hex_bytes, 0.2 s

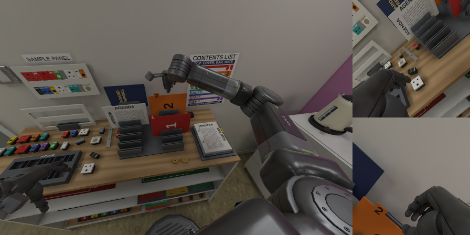R -43 299 550, -6 95 30, -30 -31 90, 13, tips 15 33 124, 21 61 126, 4 61 125, -13 61 121, -28 63 110. L -393 437 135, 0 100 0, 8 0 -100, 96, tips 15 12 123, 21 -106 124, 4 -106 125, -13 -107 122, -28 -104 102. Base. Camera 580, 1 67 74, 100 -1 0

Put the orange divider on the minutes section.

8007EA855800800800DE3800800800800800800800800800800800800800800800800800800800800800000800800800800800800800800800800800800800800800800800800
